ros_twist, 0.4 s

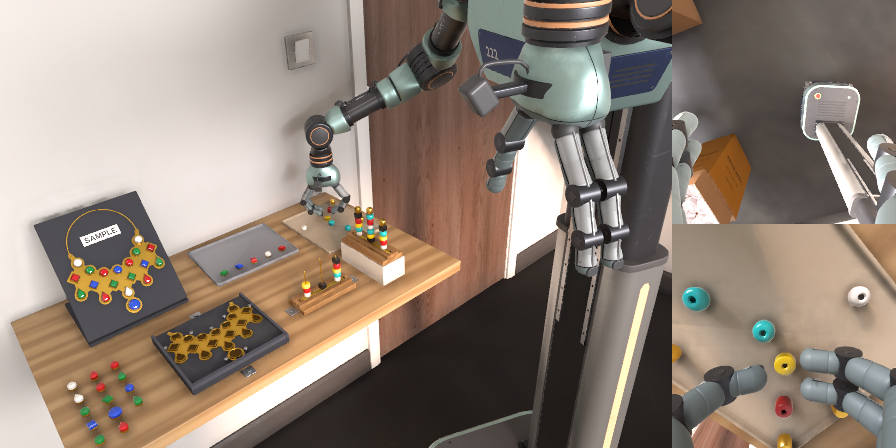R 319 -539 25, 0 0 -100, 92 -39 -1, 22, tips 0 -20 130, 12 19 131, -12 19 130. L 349 384 496, 0 0 -100, 0 -100 0, 126, tips 0 75 145, 12 -74 147, -12 -74 147. Base. Camera 630 745 739, -22 -84 -49, -95 29 -8

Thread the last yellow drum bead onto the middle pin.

right_twist: {linear: {x: 0.000, y: 0.000, z: -0.037}, angular: {x: 0.00, y: 0.00, z: 0.00}}
right_gripper: {position: 0.022}
right_thumb: {thumb_x: 0.000, thumb_y: 0.000, thumb_z: 0.000}
right_index: {index_x: 0.000, index_y: 0.000, index_z: 0.000}
right_middle: {middle_x: 0.000, middle_y: 0.000, middle_z: 0.000}
left_twist: {linear: {x: 0.000, y: 0.000, z: 0.000}, angular: {x: 0.00, y: 0.00, z: 0.00}}
left_gripper: {position: 0.126}
left_thumb: {thumb_x: 0.000, thumb_y: 0.000, thumb_z: 0.000}
left_index: {index_x: 0.000, index_y: 0.000, index_z: 0.000}
left_middle: {middle_x: 0.000, middle_y: 0.000, middle_z: 0.000}
cmd_vel: {linear: {x: 0.000, y: 0.000}, angular: {z: 0.000}}
